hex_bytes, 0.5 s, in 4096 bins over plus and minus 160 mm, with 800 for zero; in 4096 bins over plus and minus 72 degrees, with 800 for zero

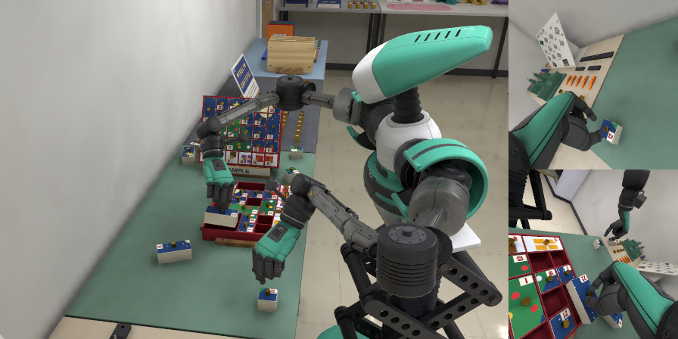R -91 726 1170, -10 99 -11, 42 -6 -91, 0, tips 15 36 125, 16 59 126, 7 44 68, -10 41 61, -22 40 55. L 31 735 884, 0 100 0, 74 0 67, 10, tips 15 -29 125, 15 -64 126, 6 -43 74, -9 -40 66, -21 -39 59. Base. Camera 826, 0 46 89, 100 0 0

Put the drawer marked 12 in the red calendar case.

8087EB8588167ED80EFFF80080080080080080080080080080080080080080080080580C843800800800E5D800800800800800800800800800800800800800800800800800800
